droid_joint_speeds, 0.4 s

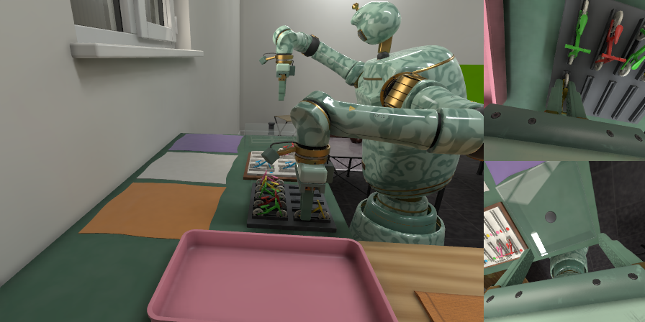R joints 139 25 -98 101 -97 110 -141, 494 -75 198, 0 0 -100, 0 -100 0, 110. L joints 131 100 -110 107 125 -114 51, 403 543 32, 0 0 -100, 9 -100 0, 8. Torso joints 149. Base. Camera 441 1092 346, 17 -92 -35, -98 -18 1

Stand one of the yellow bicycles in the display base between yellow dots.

[0.00, 0.00, 0.00, 0.00, 0.00, 0.00, 0.00, 0.00, 0.00, 0.00, 0.04, 0.00, 0.03, -0.05, 0.02, 0.93, 0.000, 0.000, 0.000, 0.000]
